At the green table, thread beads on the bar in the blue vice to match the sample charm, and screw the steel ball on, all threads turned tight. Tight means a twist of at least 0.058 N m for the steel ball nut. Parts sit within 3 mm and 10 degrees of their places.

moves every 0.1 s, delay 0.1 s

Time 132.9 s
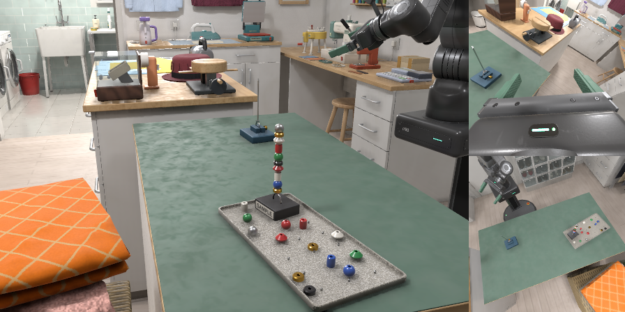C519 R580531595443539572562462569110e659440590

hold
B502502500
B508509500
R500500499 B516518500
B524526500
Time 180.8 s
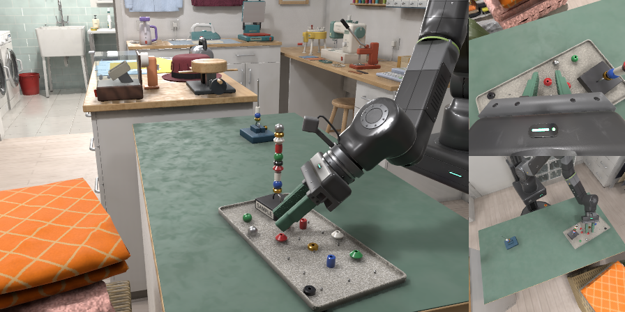C519 R519588420430571499498500600033e603480467

R500512501
R500515501
R501513501
R501509501
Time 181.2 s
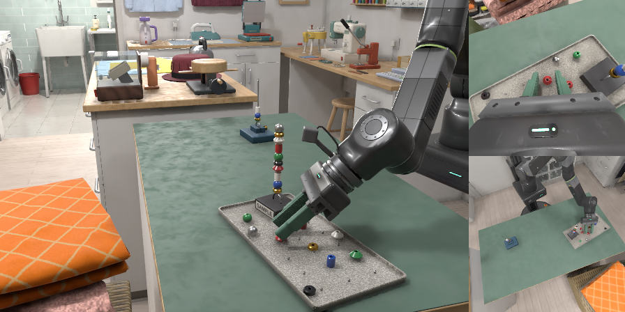C519 R519592420430571499498500600033e601484466

hold
hold
hold
R500499501500500500467
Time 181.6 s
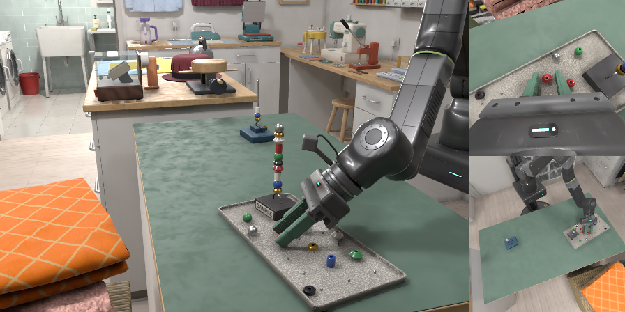C519 R519596420430571499498500600033e600485465

hold
hold
hold
hold
hold
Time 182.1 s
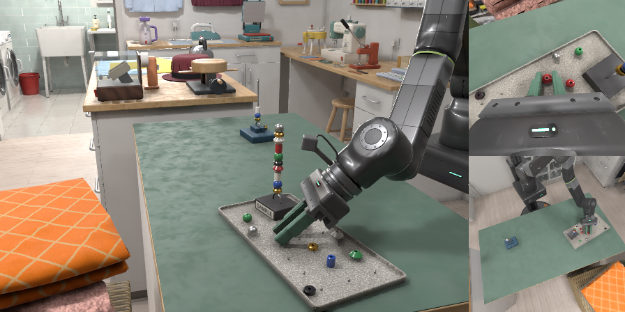C519 R519596420430571499498500600020e600485465

R501496501
R501490501
R502481503
R503472507500501500500
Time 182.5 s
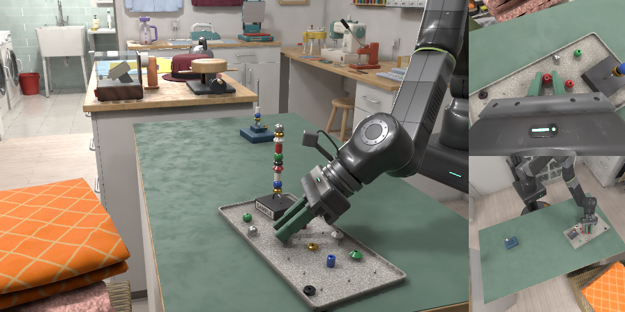C519 R519593420430571499498500600020e601484466

R509469517500503500500
R518474532500505500500
R523479544500506500500
R523481548500507500500
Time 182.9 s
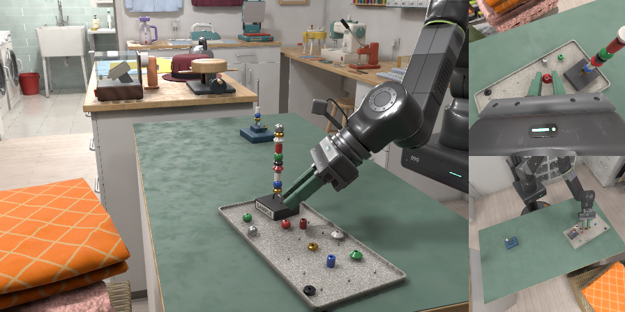C519 R525581430430571502503500600020e606473472

R521482550500508500500
R519483551500508500500
R517483553501509500500
R514484554501509500500
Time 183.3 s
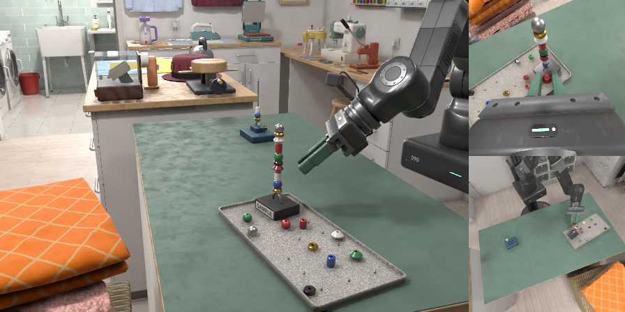C519 R533574452430571510514500599020e612461484

R511484554500509500500
R509484554500510499500
R506485555500510499500
R503486556500510500500
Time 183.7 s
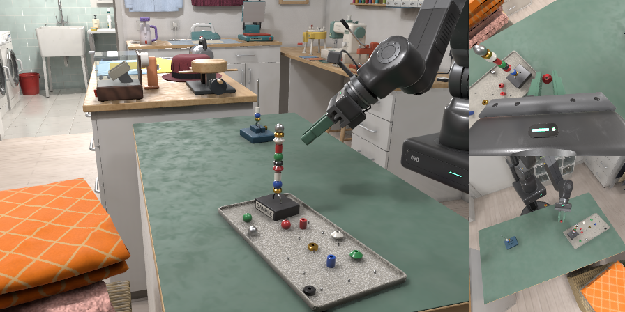C519 R538567475433571519528500596020e617452497

R500486556501510501500
R498486555501510500500
R496487555500511500500
R494488555500511500500
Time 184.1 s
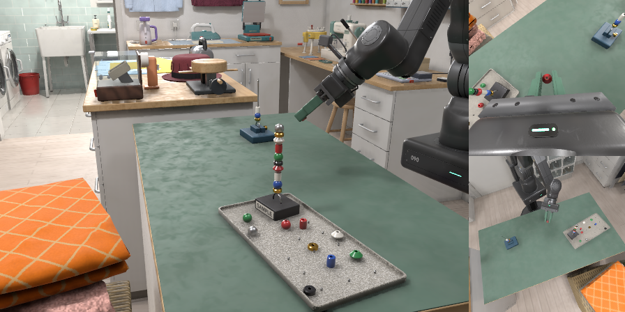C519 R537562497436571528540500592020e621447509

R491489555501510500500
R489489554501510500500
R489489554500511501500
R489489554500511501500
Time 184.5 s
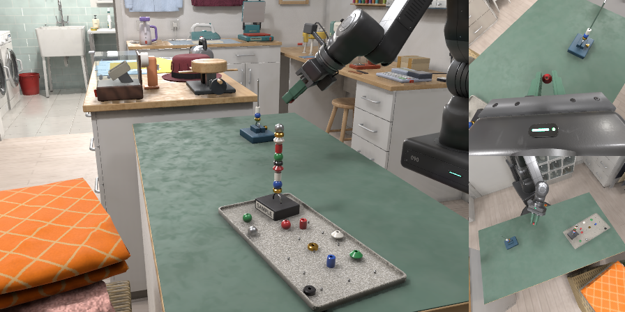C519 R533556524442572539556500583020e621445519

R489489553501510500500
R489489553501510500500
R489489554501511500500
R488489554501511500500
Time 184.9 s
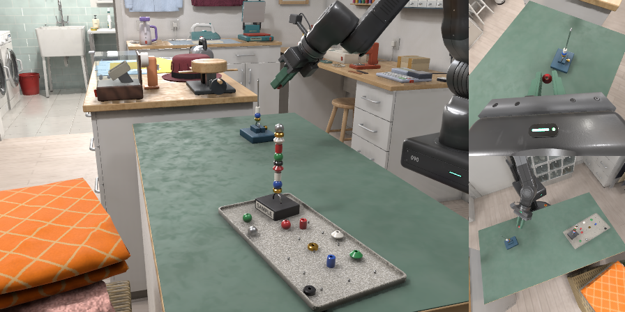C519 R528552548449571548568500573020e620444526

R489490550500510501500
R490492543500508501500
R491494533501506500500
R491498522
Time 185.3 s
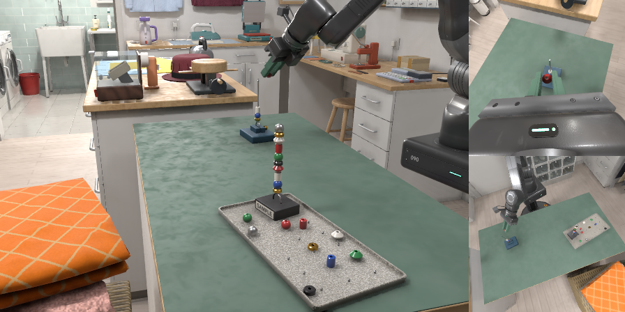C519 R523548568456571554577500563020e616445532

R493500513
R496500507500501501500
R499500503
hold
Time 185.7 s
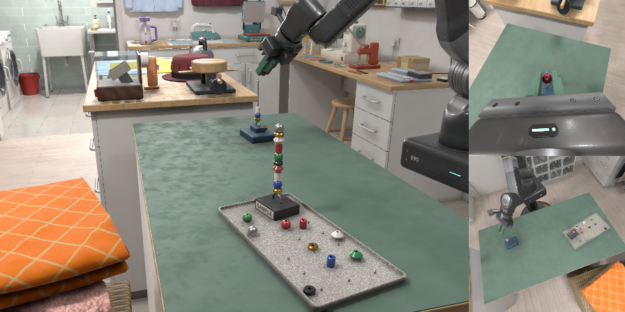C519 R520548574457571555579500562020e613447535

hold
R501499499
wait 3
R501499498
hold
hold
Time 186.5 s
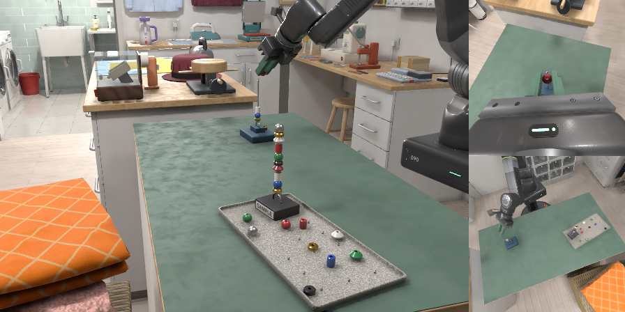C519 R520548574457571555579500562020e613447535

hold
R499500504
R496500508
R494501510
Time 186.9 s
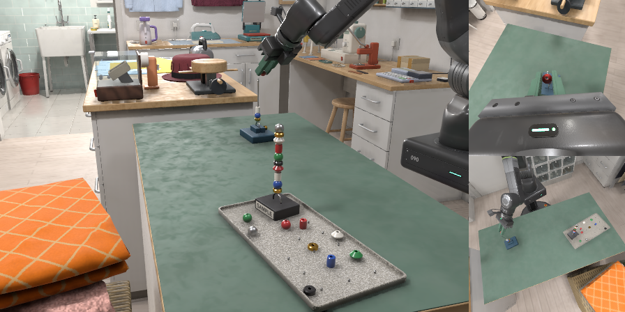C519 R519549574457571555579500562020e612447535

R494503510
R497505506
R500505501
R501506499
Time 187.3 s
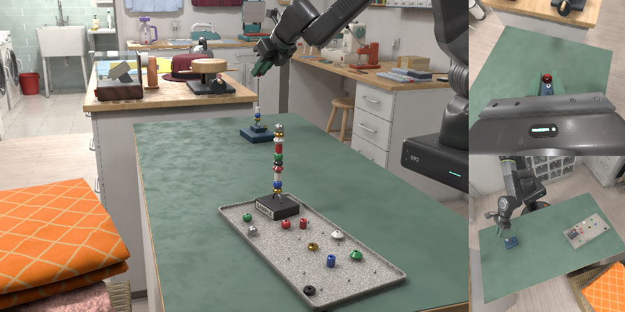C519 R517550578457571555579500561020e609448537

R501508500
R501513500
R501519500
R501526500
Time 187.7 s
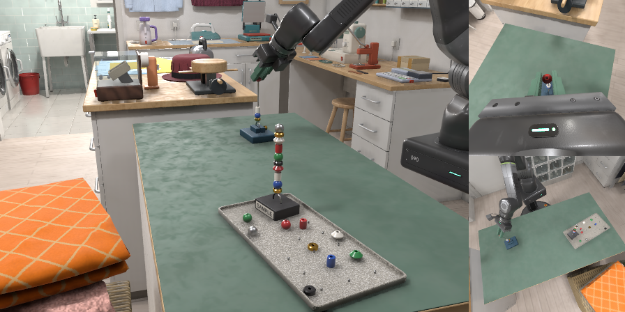C519 R517554578457571555579500562020e607450537

R501531499
R501529499
R501523499
R502516500
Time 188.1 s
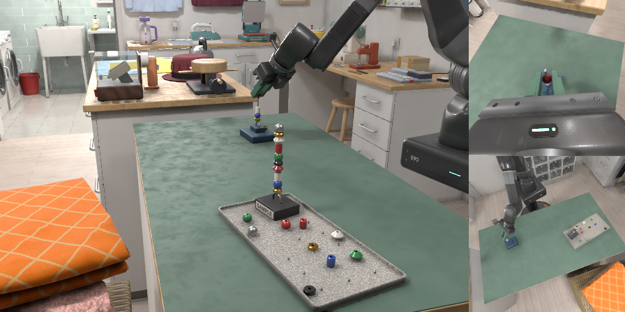C519 R517567578457571556579500561020e598455539

R502510500500500500510
R501504500
hold
hold
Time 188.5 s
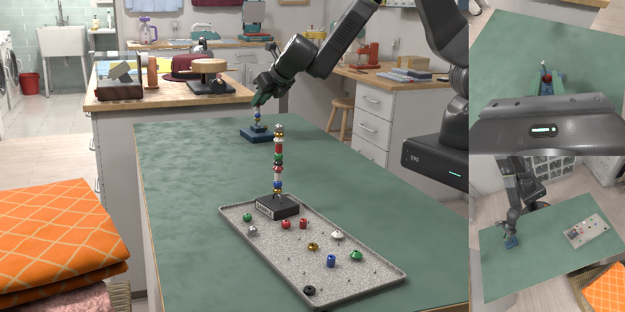C519 R517572578457571556579500561021e595457541

hold
hold
R505497494
R510495488
R515492479500499500500
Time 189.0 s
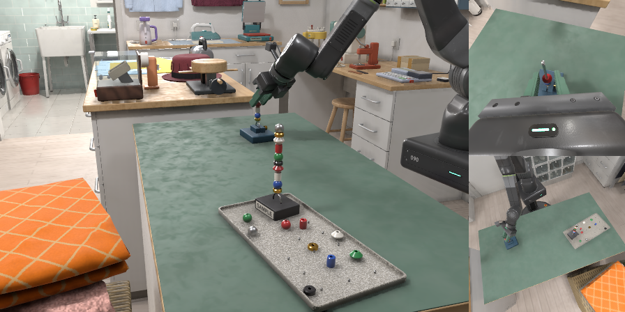C519 R517572577457571556579500561030e595457540

R518491469500498500500
R515493457500495500500
R510497449500491500500
R506500445500489500500
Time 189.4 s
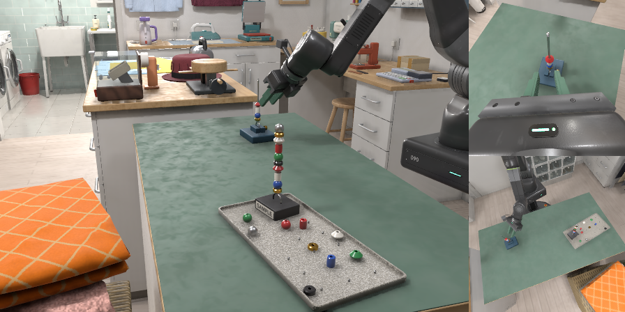C519 R523569567455571554577500563030e601453533

R505501444500489500500
R505501443500489500500
R505501443500489501500
R505501444500489501500
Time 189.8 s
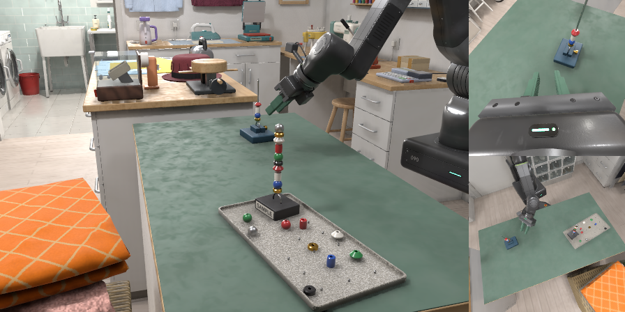C519 R526569539446571546565500576030e605451523

R505501444499489500500
R505501443499489500500
R505501443500489500500
R505501444500489500500
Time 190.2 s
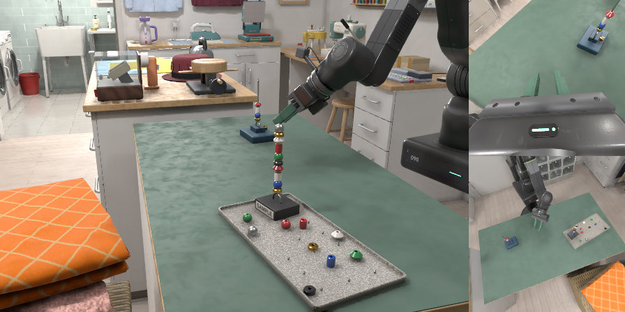C519 R528570518440570538553500585030e608452513

R506501444500489500500
R506500444499489501500
R505500444499489501500
R505501444500489500500
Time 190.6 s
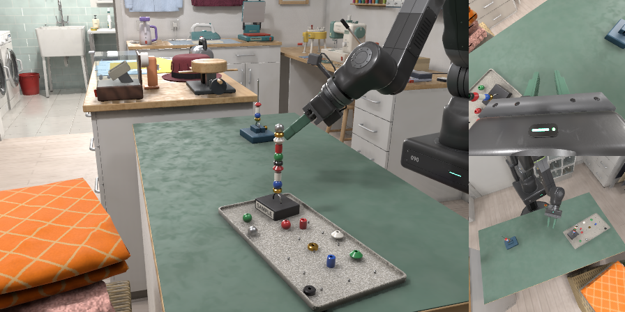C519 R531571489433570526536500593030e610454502

R504502443500489500500
R503502443499489500500
R502503444500489500500
R501504444500489501500
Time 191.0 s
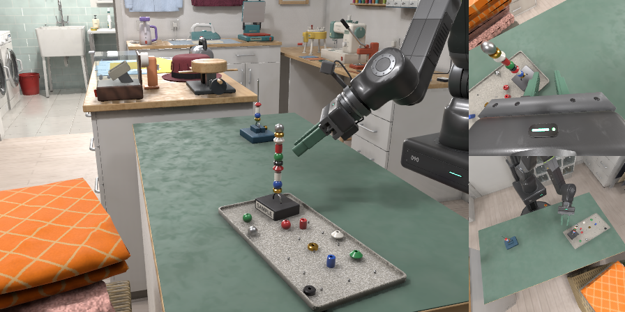C519 R533572464430570515521500598030e612457491

R500505444499489501500
R499505445499490500500
R498506445500490500500
R497507444500489500500
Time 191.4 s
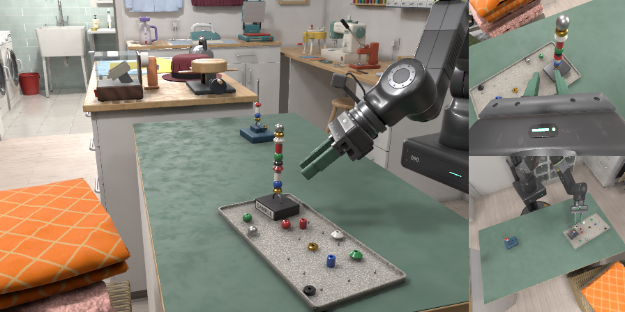C519 R533574439428569503505500600030e613463480

R496507445500490501500
R495508446499490501500
R494509445499490500500
R493510446500490500500
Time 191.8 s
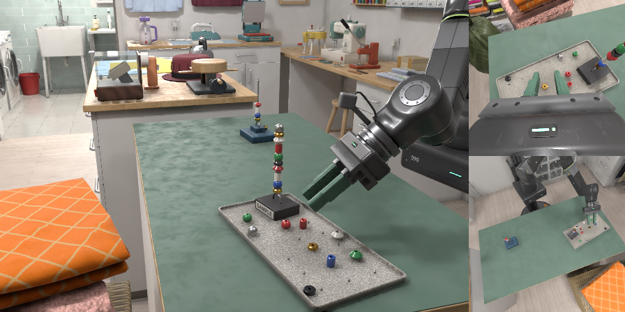C519 R531578414428569493490500599030e612473468

R492510448500491501500
R492510454499492501500
R493509462499493500500
R495509476499495500500
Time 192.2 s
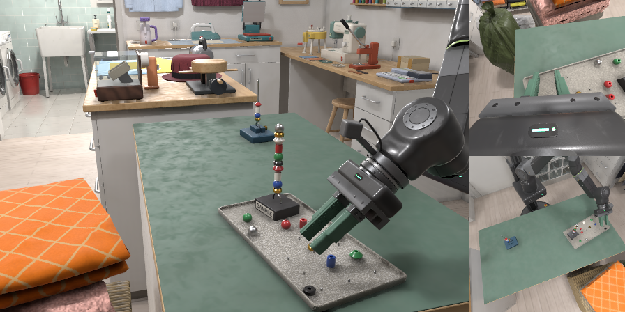C519 R528583391429569483477499597030e610485458

R498510489
R499507497
R500504500
hold
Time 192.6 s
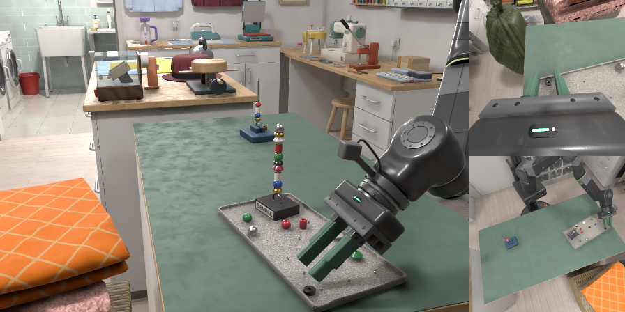C519 R526588383430569480472500596030e609492454

hold
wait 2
R500499502
R500499503
hold
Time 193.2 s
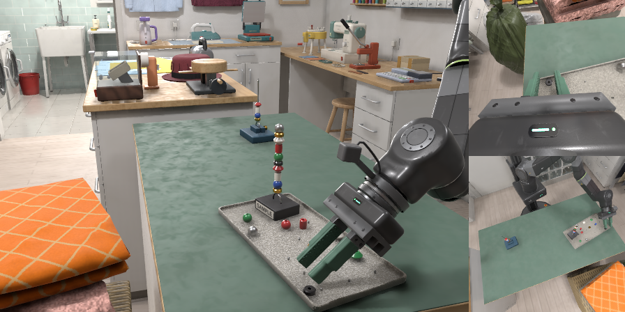C519 R526588383430569480472500596030e609492454

hold
hold
R500503502
R500508502
R500512502
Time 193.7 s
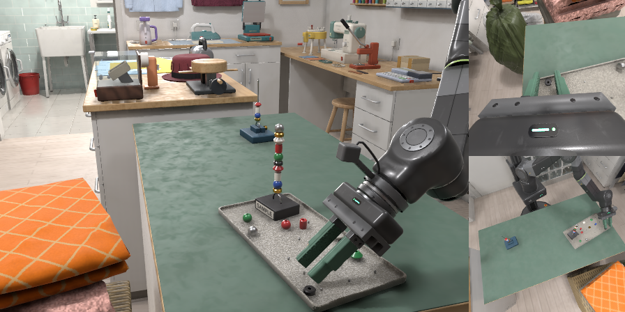C519 R526589384430568480472500596030e609492454

R501514501
R501513501500499500500
R500509501
R500504502500500500500
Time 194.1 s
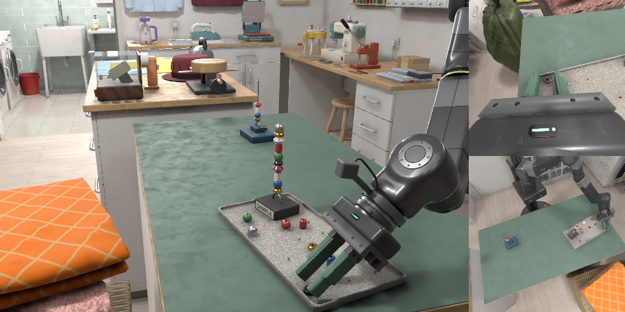C519 R526595384430569479472500596030e607495453

hold
hold
R501499501500500500470
hold
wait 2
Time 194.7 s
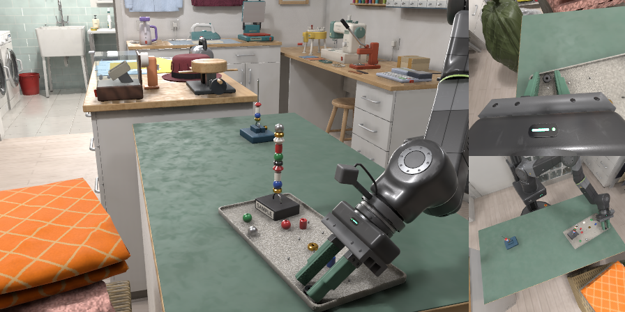C519 R526596384430569480472500596030e607496452

hold
hold
R500498501
R500493501
R500486502
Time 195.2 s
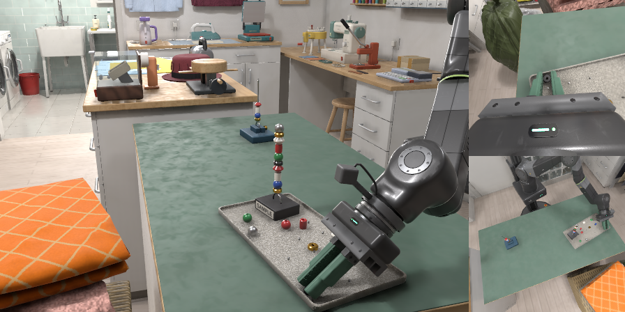C519 R526596384430569480472500596016e607496452

R501476505500501500500
R503470510500502500500
R506471526500504500500
R507477542500507500500
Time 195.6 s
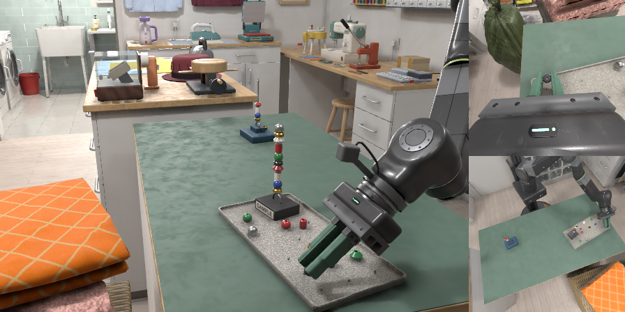C519 R527587386430569480473500596016e609490455

R508480550500508500500
R508482552500509500500
R507483553500509500500
R506484554500509500500
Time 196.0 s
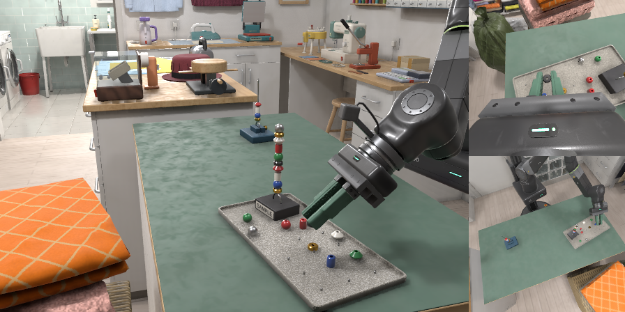C519 R530578406428568488484500599016e612476466

R505485555500510500500
R505485555501510500500
R504486554501510500500
R502486555500510500500
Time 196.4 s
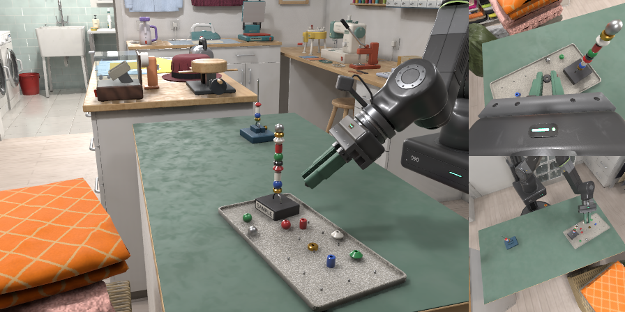C519 R532571429427568498498500600016e614464477

R501487555500510500500
R501488555500510500500
R500488555500510500500
R499489555500510500500
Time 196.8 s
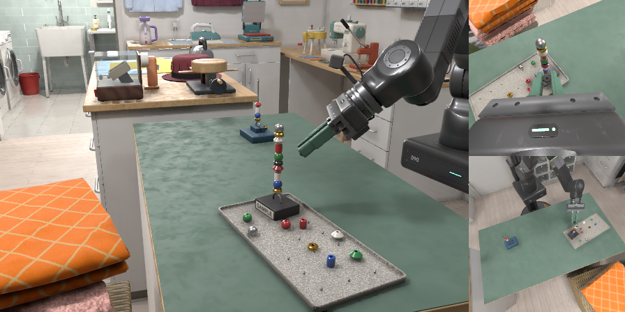C519 R532566453428568509513500599016e616456489

R498490555500510500500
R498490555501511500500
R497490555501511500500
R496491554500510500500
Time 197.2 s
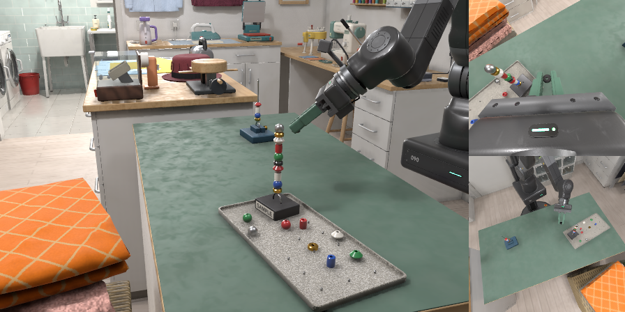C519 R531561477430568520528500596016e617451500

R496492555500510500500
R496491555501511500500
R496491554501511500500
R496491554500511500500
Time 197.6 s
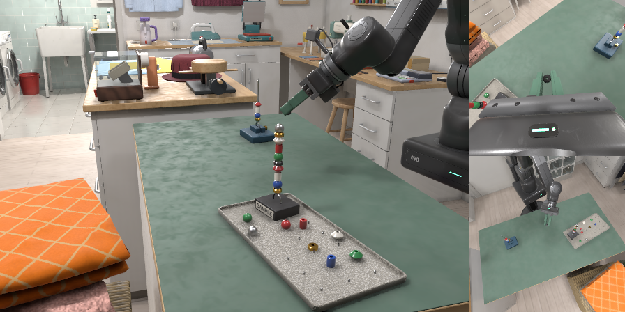C519 R529558501434569531542500591016e618448511

R496492555500511500500
R496491555500510501500
R496491554501510501500
R496492553501511500500
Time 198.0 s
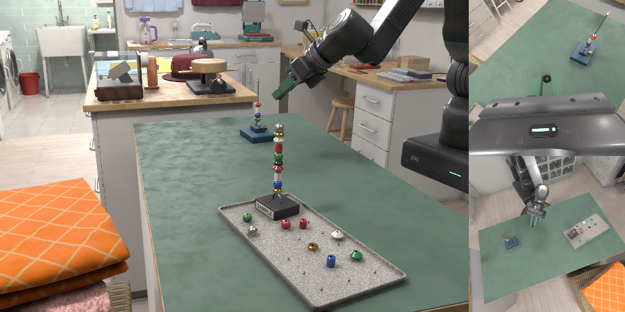C519 R526554525440569541556500583016e618446520

R496492553500511500500
R496491554500510500500
R496490554501510500500
R497491552501511500500
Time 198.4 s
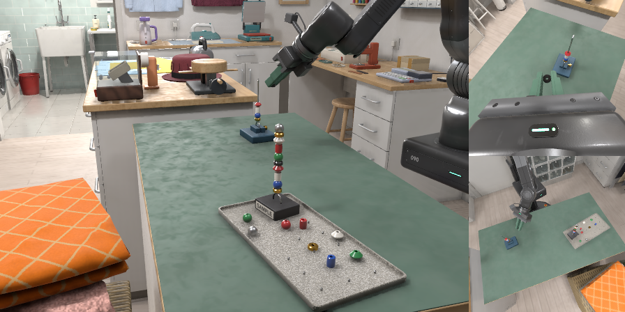C519 R524551549447569549568500573016e617445527

R496493545500509501500
R495495538500507501500
R495498527501504500500
R495500516501502500500
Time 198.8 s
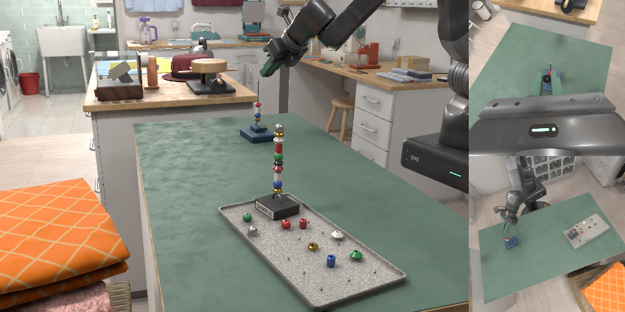C519 R522548569454569556578501563016e615446533

R496500508
R498500504
hold
hold
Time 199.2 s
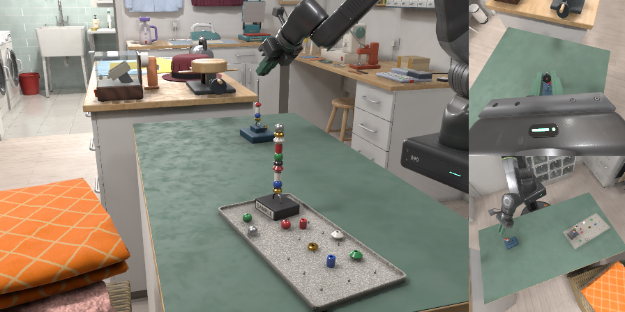C519 R520548574455568558579500562016e612447535

hold
hold
R500499499
R501499498
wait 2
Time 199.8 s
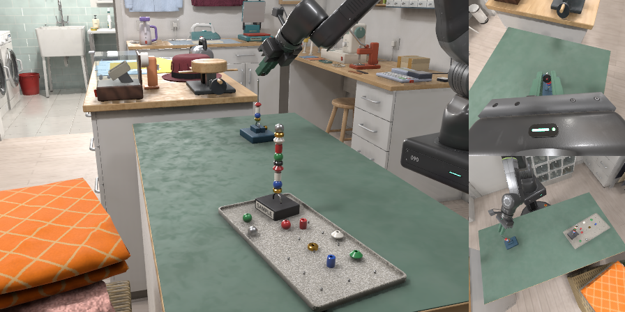C519 R520549574455568558579500562016e612447535

R501500499
hold
R501499500
R498499504
R495500508
R494502509
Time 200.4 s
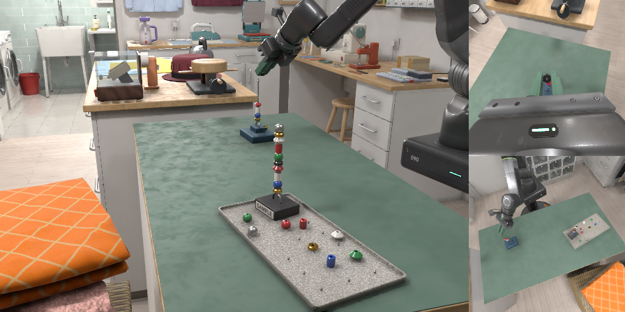C519 R519549575455568557579500562016e612447535

R495504507
R498505503
R500506500
R501509500
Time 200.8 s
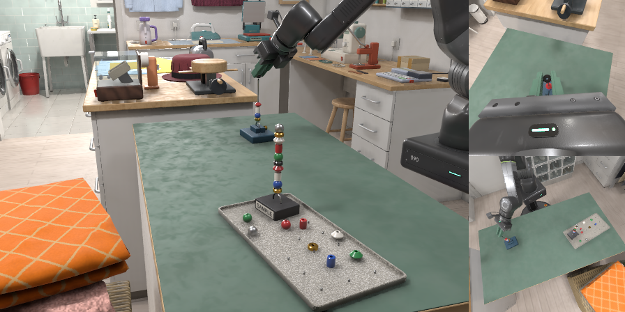C519 R517551578455568558579500562016e609449537

R501512500
R501520500
R501527500
R501528500
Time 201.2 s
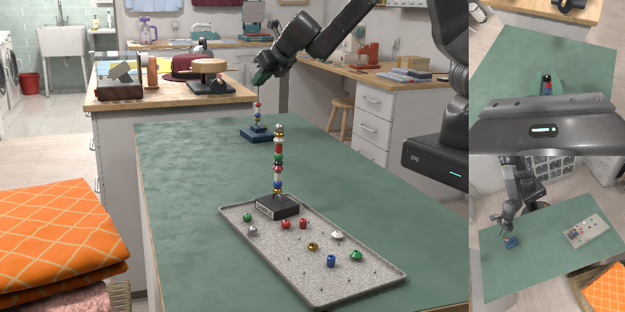C519 R517558578455568558579500561016e605451538

R501524499
R501517499
R501511500500500500514
R501505500
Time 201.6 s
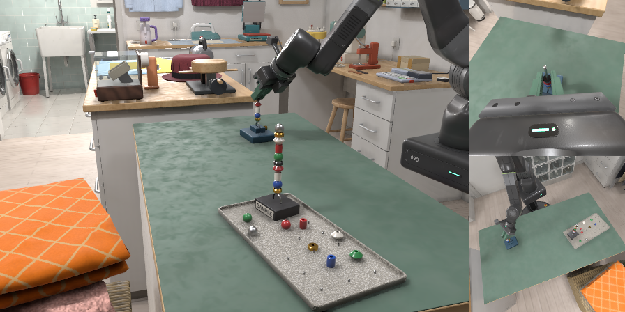C519 R517568578455568558579500562016e598455540

hold
hold
hold
hold
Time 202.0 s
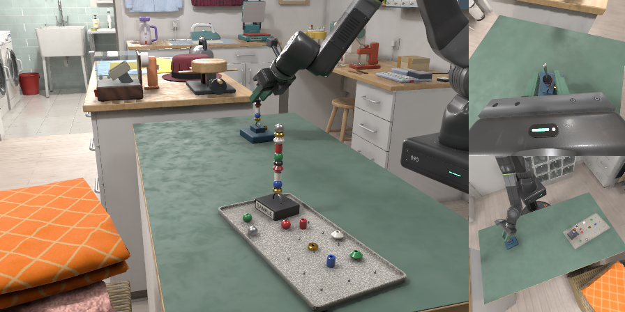C519 R516569578455568558579500561030e596456540

hold
R502499499
hold
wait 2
R504497495
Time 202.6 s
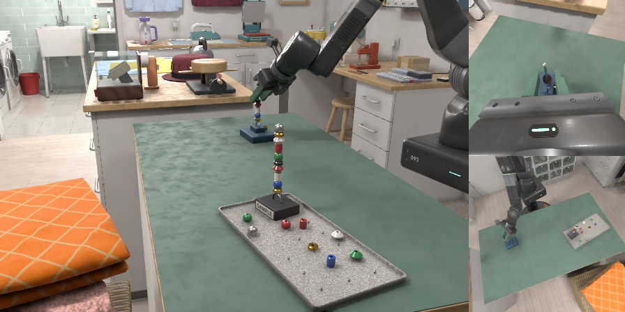C519 R517569578455568558579500561030e596456540

R508495489
R514491480
R517488470
R510486460500499500500
